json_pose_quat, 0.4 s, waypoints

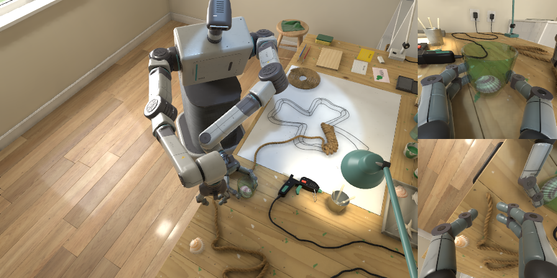R 839 -202 53, -1 0 -100, 4 100 0, 32, tips 0 -25 146, 12 24 147, -12 24 146. L 816 -64 28, 93 34 -17, 34 -94 0, 62, tips 0 42 146, 12 -40 146, -12 -36 146. Camera 1262 -301 945, -62 14 -77, 26 96 -4
{"right": {"position": [0.839, -0.202, 0.053], "rotation": [0.004, -0.019, -1.000, -0.001], "gripper": 0.032, "thumb": [0.000, -0.025, 0.146], "index": [0.012, 0.024, 0.147], "middle": [-0.012, 0.024, 0.146]}, "left": {"position": [0.816, -0.064, 0.028], "rotation": [0.112, -0.755, -0.133, -0.632], "gripper": 0.062, "thumb": [0.000, 0.042, 0.146], "index": [0.012, -0.040, 0.146], "middle": [-0.012, -0.036, 0.146]}}

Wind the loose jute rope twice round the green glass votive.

{"right": {"position": [0.841, -0.200, 0.041], "rotation": [0.004, -0.017, -1.000, 0.000], "gripper": 0.033, "thumb": [0.000, -0.025, 0.145], "index": [0.012, 0.024, 0.146]}, "left": {"position": [0.815, -0.064, 0.029], "rotation": [0.108, -0.755, -0.126, -0.634], "gripper": 0.048, "thumb": [0.000, 0.025, 0.143], "index": [0.012, -0.027, 0.145], "middle": [-0.012, -0.022, 0.144]}}
